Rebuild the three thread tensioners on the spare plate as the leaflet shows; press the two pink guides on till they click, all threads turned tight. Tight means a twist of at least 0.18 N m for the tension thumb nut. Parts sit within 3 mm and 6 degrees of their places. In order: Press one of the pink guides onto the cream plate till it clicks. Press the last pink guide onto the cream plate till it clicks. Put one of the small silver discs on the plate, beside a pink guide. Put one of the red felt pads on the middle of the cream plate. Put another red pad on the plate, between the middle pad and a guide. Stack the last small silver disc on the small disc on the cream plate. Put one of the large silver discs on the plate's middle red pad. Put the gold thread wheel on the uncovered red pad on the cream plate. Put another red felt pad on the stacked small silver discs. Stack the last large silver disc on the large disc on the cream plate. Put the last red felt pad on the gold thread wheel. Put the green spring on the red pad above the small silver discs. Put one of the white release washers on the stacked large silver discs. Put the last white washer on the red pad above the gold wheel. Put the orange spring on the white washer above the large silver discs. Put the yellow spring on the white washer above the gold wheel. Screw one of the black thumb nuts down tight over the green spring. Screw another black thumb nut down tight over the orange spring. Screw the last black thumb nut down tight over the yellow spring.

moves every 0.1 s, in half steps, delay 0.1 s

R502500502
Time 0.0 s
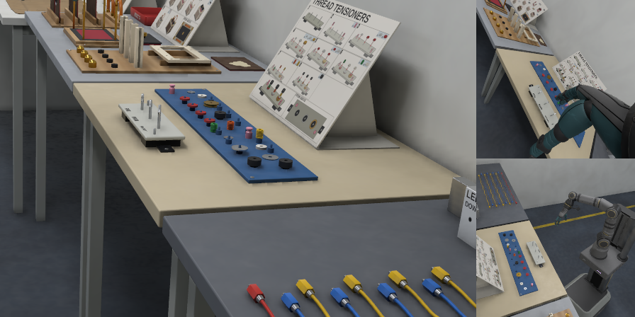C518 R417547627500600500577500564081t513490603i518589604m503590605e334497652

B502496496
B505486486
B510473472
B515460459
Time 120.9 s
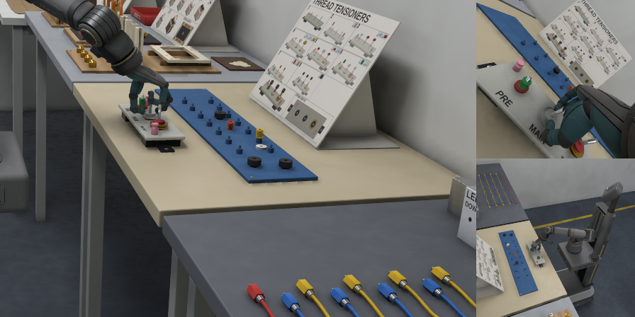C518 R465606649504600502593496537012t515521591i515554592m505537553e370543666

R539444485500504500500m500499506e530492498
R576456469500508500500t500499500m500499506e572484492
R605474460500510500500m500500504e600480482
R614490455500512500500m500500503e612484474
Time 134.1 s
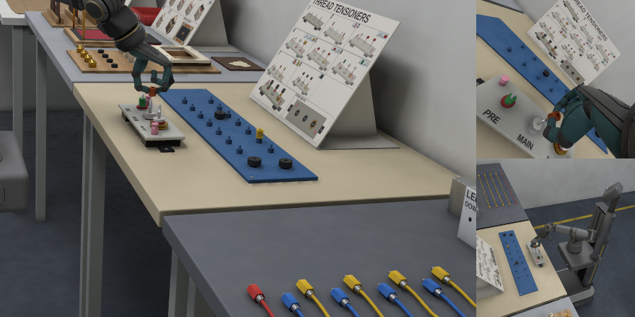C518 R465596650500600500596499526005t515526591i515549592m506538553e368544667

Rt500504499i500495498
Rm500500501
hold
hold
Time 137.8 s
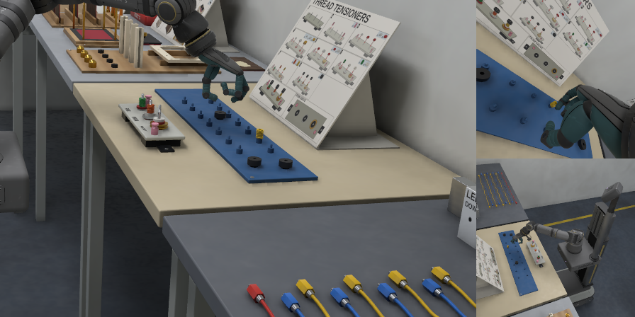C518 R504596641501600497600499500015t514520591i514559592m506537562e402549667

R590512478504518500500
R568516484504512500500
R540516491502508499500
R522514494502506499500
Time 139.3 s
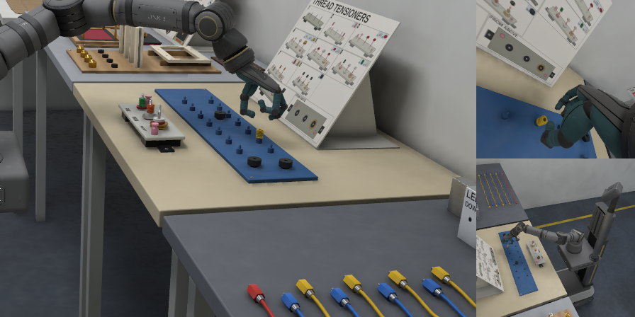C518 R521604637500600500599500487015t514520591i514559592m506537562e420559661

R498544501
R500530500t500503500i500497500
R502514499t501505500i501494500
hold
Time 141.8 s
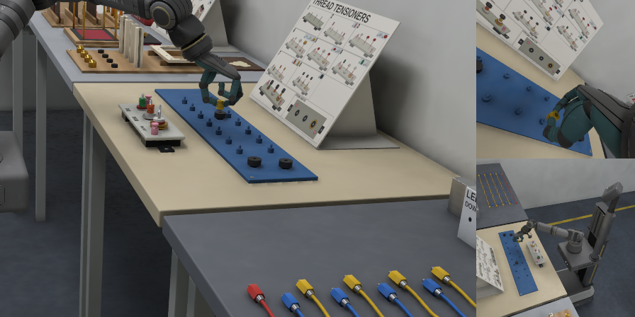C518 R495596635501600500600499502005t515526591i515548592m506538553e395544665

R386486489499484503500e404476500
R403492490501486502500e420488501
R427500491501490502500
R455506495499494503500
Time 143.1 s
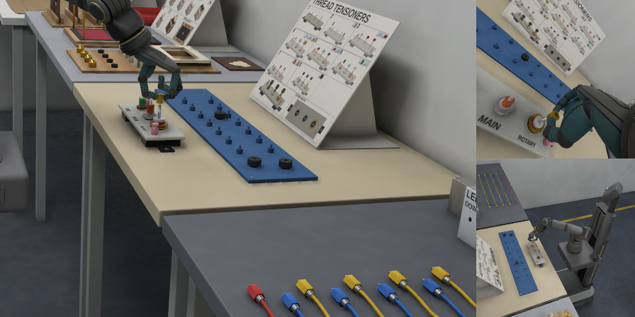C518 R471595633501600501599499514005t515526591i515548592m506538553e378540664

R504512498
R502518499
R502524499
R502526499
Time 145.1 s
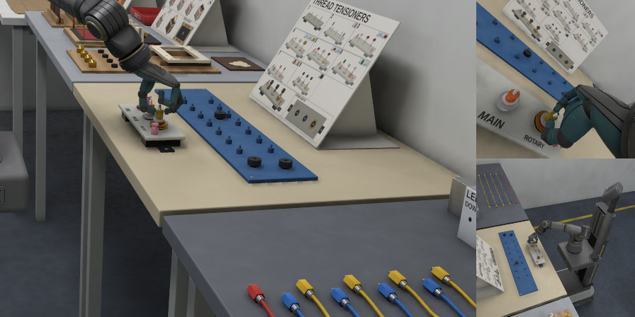C518 R471602633502600503599497514010t515522591i515551592m506538553e379539663

R502446499t499499500m500500505
R502452499t499502500m500500505e498504505
R501470497m499500505e501504506
R502486499
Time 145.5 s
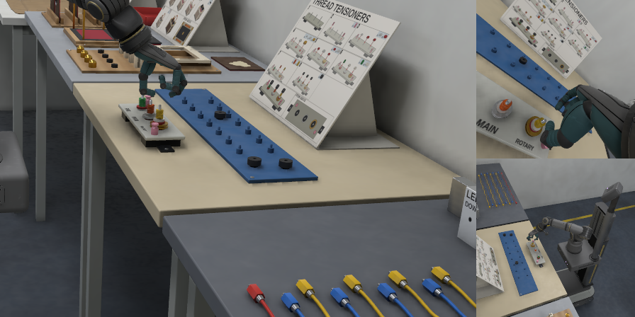C518 R471593634502600503599497514015t514520591i514558592m506538558e377539664

Rm500499503
R502500499
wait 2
Rt500498503i500503504m500500503
Rt501490510i500513511m499504519
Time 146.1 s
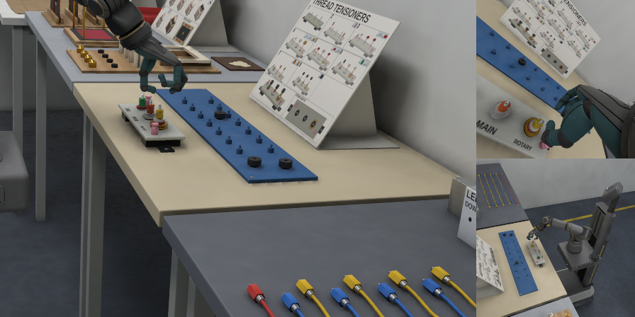C518 R471592633502600503599497514014t514521591i514558592m505536562e377540664

Rt500478513i501524512m499524537
Rt501475510i503525507m499544537
Rt499480503i505514502m500546522
Rt498490499i505506499m502529505
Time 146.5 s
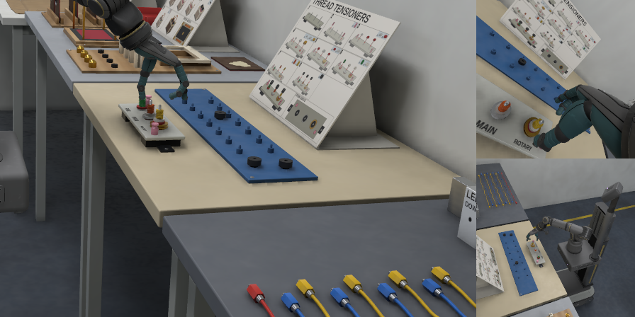C518 R471592633502600503599497514067t515497605i516586605m504567604e377540664

Rt498495499m501515500
hold
Rt500502501i501500500m500499500
R504492504500502500500t500510501i500495500m500491500
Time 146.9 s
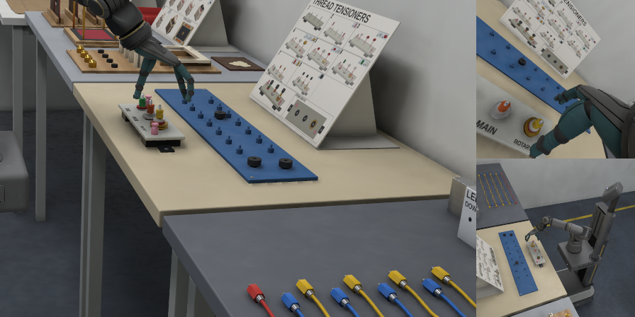C518 R471592633502600503599497514081t513490603i520586605m505589606e377540664

R511484513500508500500t500515501i500490500m500489500
R521480530499514503500t500511500m500488500
R533486549499520503500t500507500i500495498m500488500
R546492566498526501500i500494499m500488500e518546540
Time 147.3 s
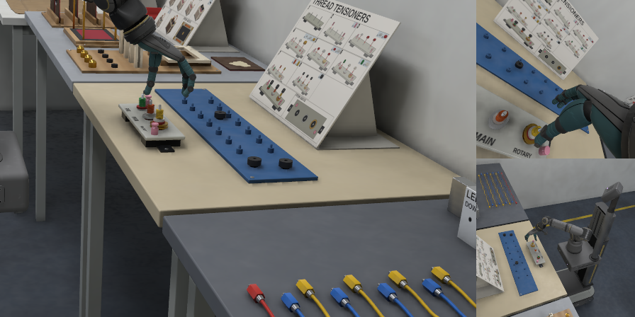C518 R474589637502600503600498508059t513504607i520575606m505576605e377541666

R556496582498532501500t500502498i500490500m500495500e525558546
R562500590498534501500t500508499i500495500m500495500e534566546
R564502593500536500500t500504500i500495500e542566540
R562504594500536500500t500505500e547564532
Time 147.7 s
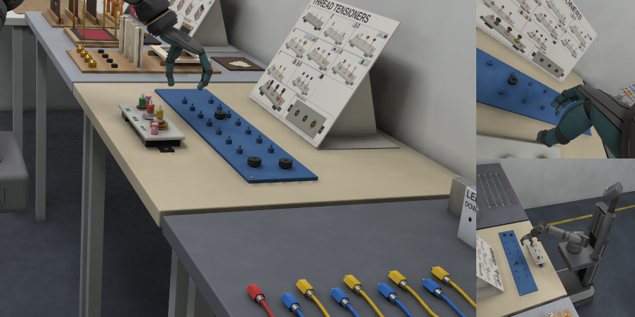C518 R484588652501600501599499488045t513509604i520567605m505567606e382551673

R562506594500536500500t500501500i500499500e556560524
R560516591501534502500t500507500i500497500m500496499e560552513
R560526586501534502500t500502500i500499500m501500500e563538500
R547538568502530499500e550528498
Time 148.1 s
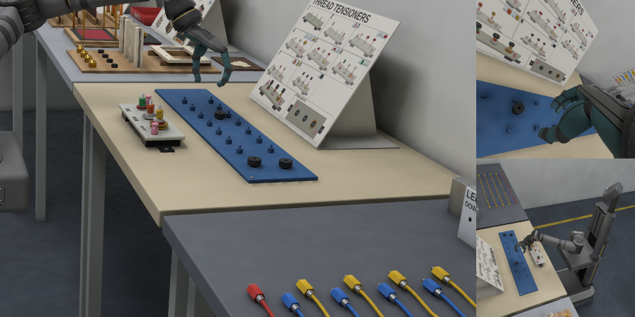C518 R495590669500600500594500466037t513514605i520564606m505563605e392562678

R531542545502526499500e534518497
R515538522502518499500e517510498
R506526508500510500500e504502498
R503514501e499498498
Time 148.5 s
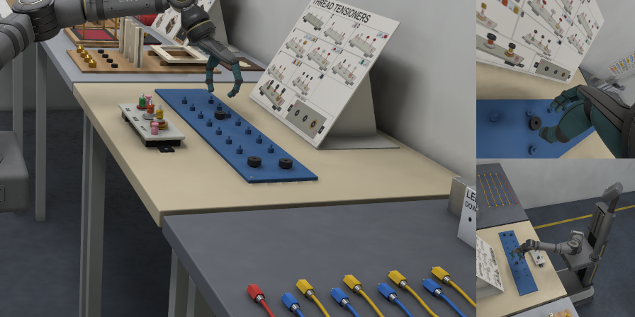C518 R500598677500600500588500452038t513514604i520564606m506565605e400566678

hold
hold
hold
R501514497e496496500
R501528497e494496501
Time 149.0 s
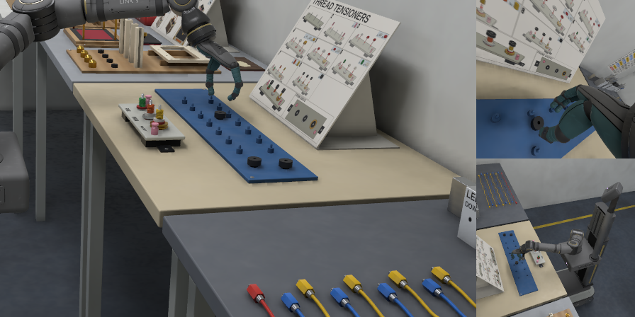C518 R500599678500600500587500451038t513514604i520564606m506565605e400566677

R500546500e493502504
R500552500
R500544500
R502528499t500502500i500497500m499497500
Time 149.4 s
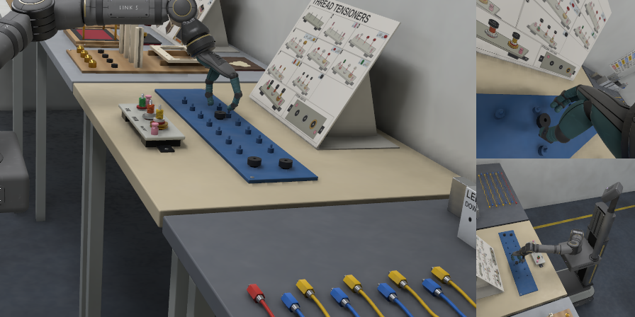C518 R500606677500600500587500451039t513514604i520564606m506565606e399566678

R501514497t500505500i500495500m499494500e497498499
Ri500494500
Rt500504500i500494500m500494500
Rt500504500i500494500m500494500
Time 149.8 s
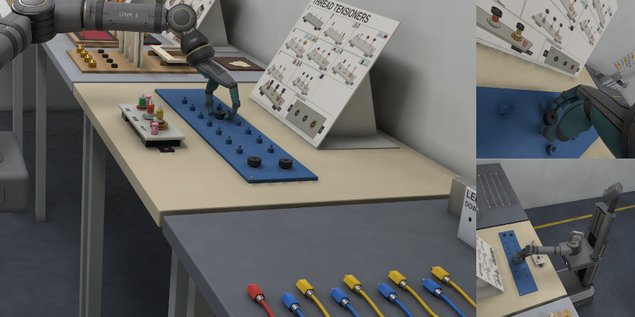C518 R500610677500600500587500451030t513517605i520560606m505560606e398567678

Rt500504500i500494500m500494500
Rt500504500i500494500m500494500
Rt499500500m500494500
Rt500504499i500498499m500498499
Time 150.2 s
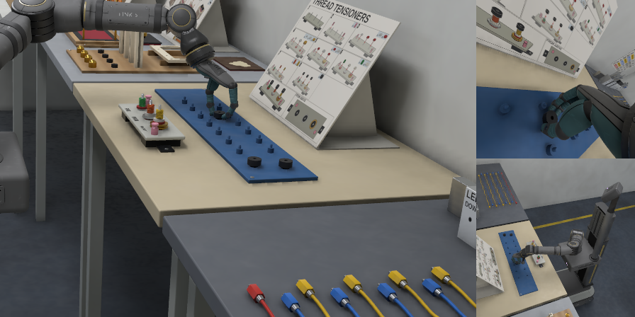C518 R500610677500600500587500451021t513520605i520553606m505553606e398567678

Rt501510498i500497499m500497498
Rt501516496i499495498m500496497
Rt501515496i499494498m500495497
Rt501515496i499492497m500493497
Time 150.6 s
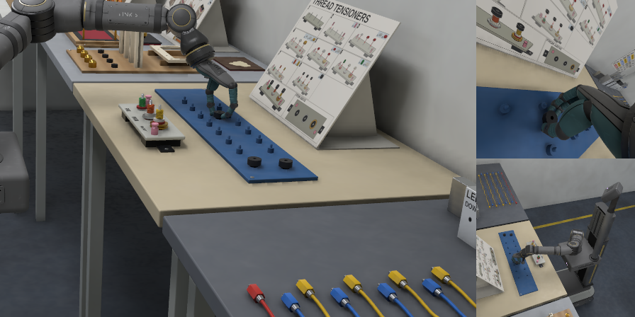C518 R500610677500600500587500451019t513521604i520553606m505553605e398567678

R502494499
R502488499502498499500
R499484498502490499500
R499482498500480500500
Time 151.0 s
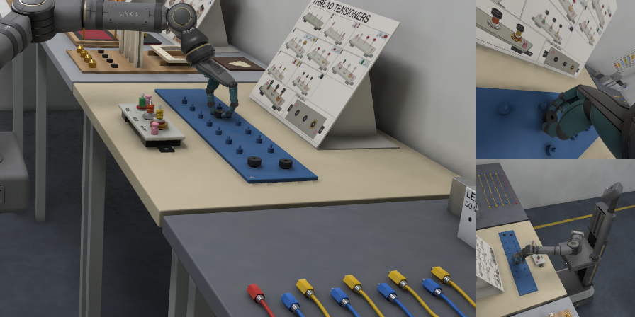C518 R501609678500600500588500452018t513522604i521552605m505552605e398566678

R496476497500470500500
R493472495500462500500
R487470495500456500500
R481472494500454500500
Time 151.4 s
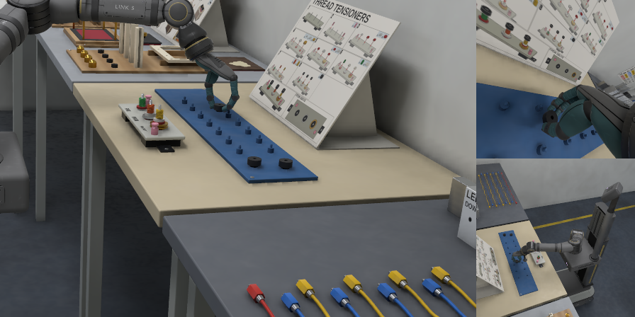C518 R500605677500600500594500467018t513522604i521552605m505552605e396561676

R479476493500454500500
R476480492500456500500
R473482491500456500500
R471484490500456500500t503515496i498492498
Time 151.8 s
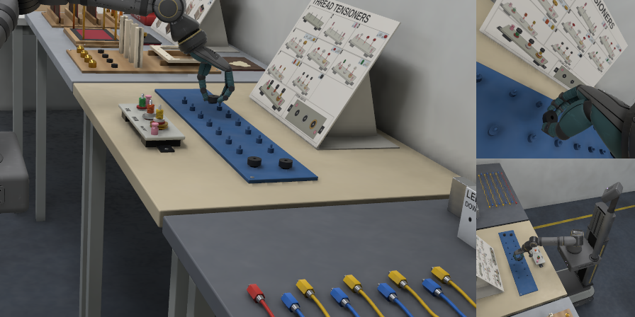C518 R496601676500600500600500496018t513522604i521552605m505552605e391549671

R471488490501454502500
R471492490501454502500
R471492490501454502500
R469492491500454500500
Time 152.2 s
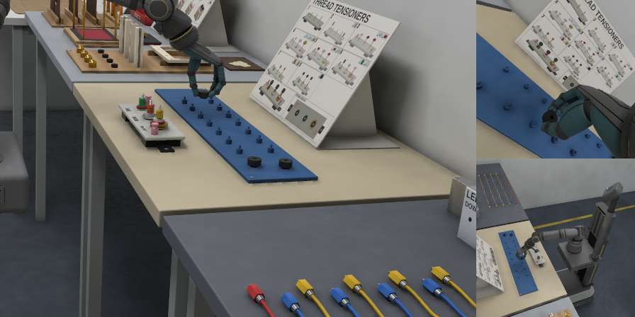C518 R490599675500600500597500524018t514522604i520553606m505552605e389538661

R469492491500454500500
R469494491500454500500
R469494491500456500500
R471494490500456500500
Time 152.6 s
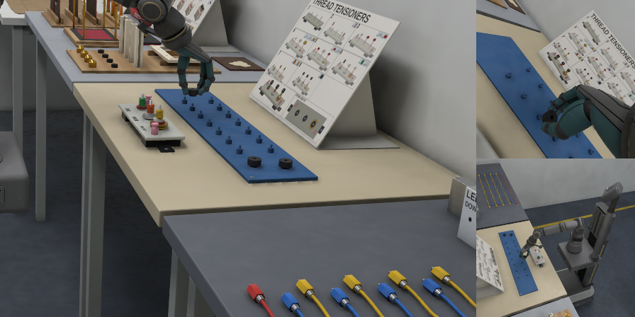C518 R484597673501600500584499555018t514522604i520553606m505552605e388529647

R468494489501456502500
R471492490501454502500
R469492491501454502500
R469494491500454500500
